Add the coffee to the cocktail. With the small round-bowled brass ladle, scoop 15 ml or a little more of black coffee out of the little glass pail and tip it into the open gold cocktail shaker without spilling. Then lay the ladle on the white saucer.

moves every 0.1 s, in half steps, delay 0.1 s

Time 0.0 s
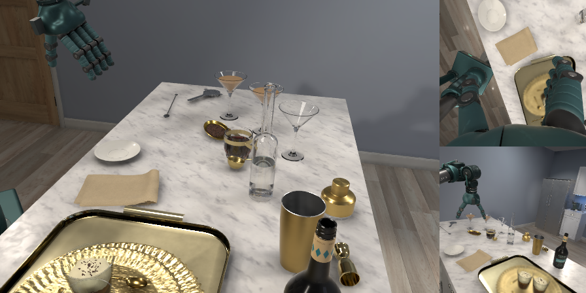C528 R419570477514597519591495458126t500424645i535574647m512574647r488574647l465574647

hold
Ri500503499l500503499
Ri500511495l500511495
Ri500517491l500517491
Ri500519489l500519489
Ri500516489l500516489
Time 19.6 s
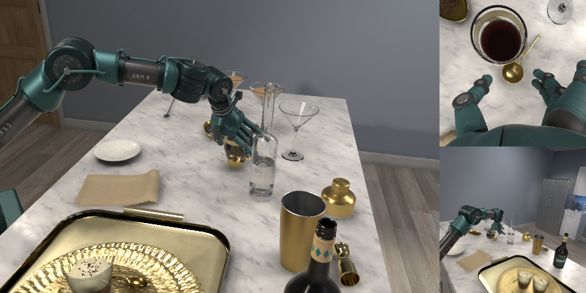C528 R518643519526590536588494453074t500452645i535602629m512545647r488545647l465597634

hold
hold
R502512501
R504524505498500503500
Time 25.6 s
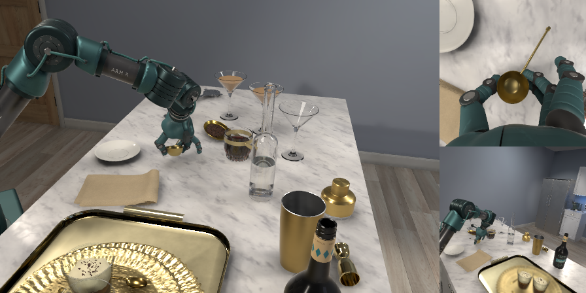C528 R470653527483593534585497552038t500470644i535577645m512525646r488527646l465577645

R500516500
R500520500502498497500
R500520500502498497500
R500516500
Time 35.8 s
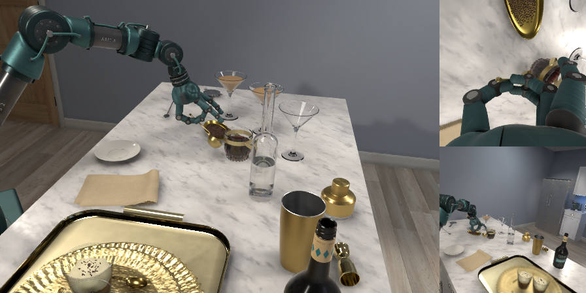C528 R487640550535594501594465498000t500491628i535580644m512503630r488500629l465581644

R450526485486510500500
R446528485484510499500
R457526485484510499500
R471526494485510502500
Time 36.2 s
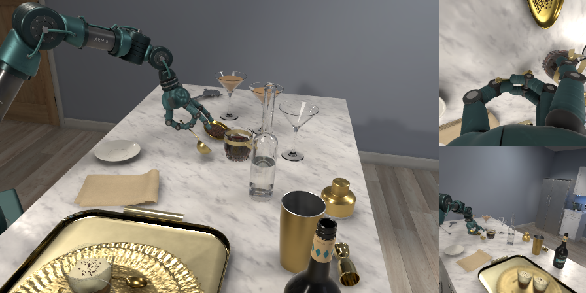C528 R478645547535593491593465494000t500491628i535579644m512503630r488500629l465578644

R485524498487510501500
R491520499488508500500
R493520500488508500500
R494522499487508501500
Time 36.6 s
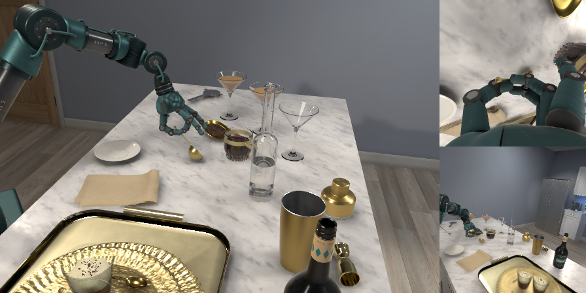C528 R474650546533592480593465492000t500491628i535579644m512503630r488500629l465578644

R496526500488508500500
R497528501488506500500
R499526502491506499500
R502526501493506500500
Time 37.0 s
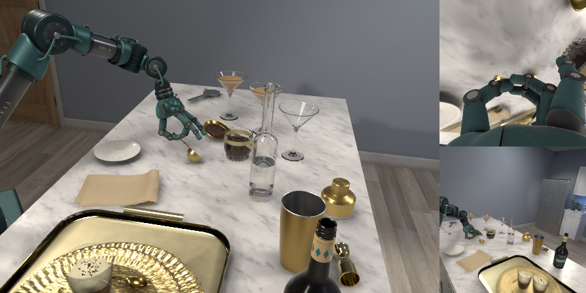C528 R473654546532590472593464490000t500492628i535579644m512503630r488500629l465578644

R500522500493506500500
R500522500493504500500
R500516500493502500500
hold
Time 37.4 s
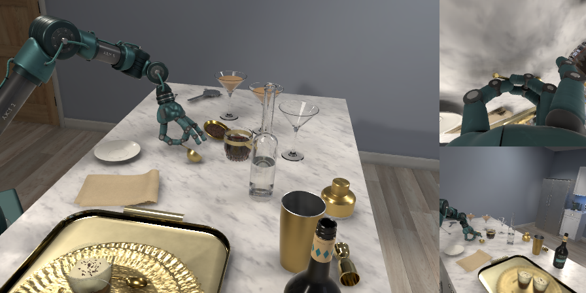C528 R473659546530589466592464488000t500492628i535579644m512503630r488500629l465578644

Rt500507496m500494497r500497498
Rt500504498i500503499m500496499r500499500l500504499
Rt500502498i500507497m500497499r500500501l500508497
Rt500502498i500509496m500498499l500508496
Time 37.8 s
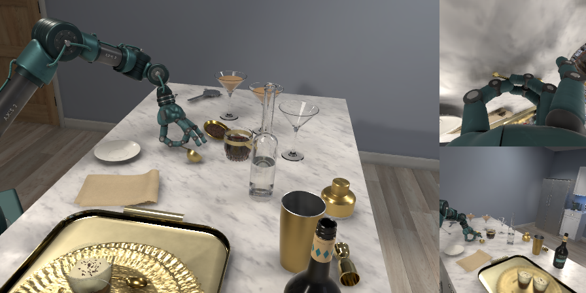C528 R473660546530588464593464488000t500492628i535579644m512502630r488501629l465579644

Rt500499499i500510494m500502500r500504500l500509495
Rt500493500i500512492m500510501r500511501l500511492
Rt500488502i500512491m500512500r500515501l500515489
Rt500488501i500512491m500514500r500514500l500510492
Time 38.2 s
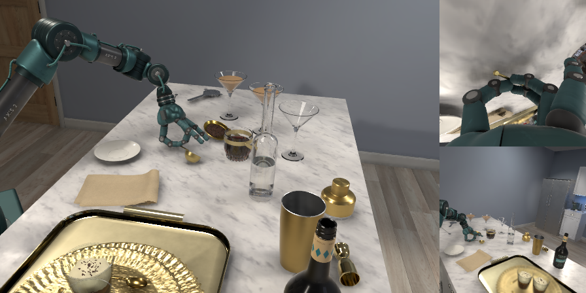C528 R473660546530588464593464488001t500489628i535593637m512507631r488507630l465593637

Rt500492500m500509500l500507494
Rr500504500
hold
hold
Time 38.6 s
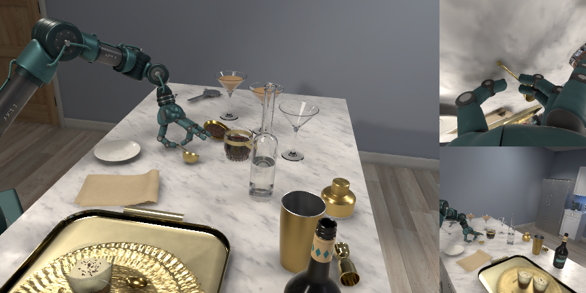C528 R473660546530588464593464488020t500480628i535603629m512518631r488518630l465602629

hold
hold
hold
hold
